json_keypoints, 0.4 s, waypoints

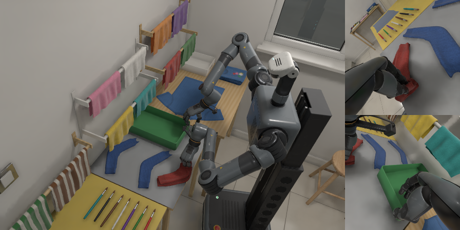R 408 -212 126, -1 -1 -100, 97 22 -1, 35, tips 17 21 124, 26 72 125, 6 72 125, -15 73 121. L 421 30 48, -6 -14 -99, -42 -90 15, 0, tips 16 -38 125, 24 -52 125, 6 -52 126, -13 -48 121. Base. Camera 465 1039 1346, 4 -73 -68, -99 -12 7
{"right": {"points": [408.9, -211.3, 246.0, 381.3, -218.1, 126.3, 434.8, -205.8, 125.8], "thumb": [17.2, 20.9, 123.7], "index": [25.8, 72.4, 124.7], "middle": [5.6, 72.3, 124.8], "ring": [-14.9, 72.8, 121.0]}, "left": {"points": [428.7, 46.8, 166.4, 417.1, 21.5, 49.2, 425.5, 39.4, 46.2], "thumb": [16.1, -38.1, 124.9], "index": [23.9, -52.3, 125.5], "middle": [5.6, -51.6, 126.4], "ring": [-12.7, -47.9, 120.5]}, "base": [0.0, 0.0, 0.000]}

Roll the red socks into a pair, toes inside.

{"right": {"points": [408.6, -211.6, 245.5, 381.6, -217.8, 125.5, 435.3, -205.4, 125.5], "thumb": [17.0, 20.5, 123.7], "index": [26.0, 73.1, 124.7], "middle": [5.6, 72.2, 124.8], "ring": [-15.1, 74.3, 121.0]}, "left": {"points": [436.8, 63.8, 159.3, 418.7, 25.9, 46.4, 426.9, 43.4, 41.0], "thumb": [22.4, -77.0, 105.1], "index": [22.0, -29.8, 114.6], "middle": [5.6, -37.5, 118.5], "ring": [-12.2, -47.9, 120.5]}, "base": [0.4, 0.0, 0.000]}
